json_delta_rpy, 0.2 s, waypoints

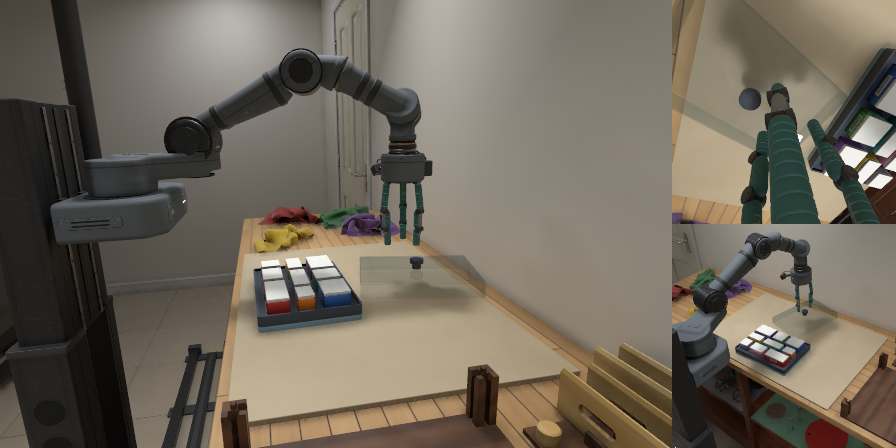R 673 -31 137, 0 -1 -100, -37 -93 1, 61. Base. Camera 356 -935 396, 17 96 -23, 98 -18 -3

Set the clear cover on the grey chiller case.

{"arm": {"position": {"x": 34.3, "y": 15.7, "z": -10.1}, "rotation": {"roll": 0.1, "pitch": -0.5, "yaw": 6.1}, "grip": 0.45}}
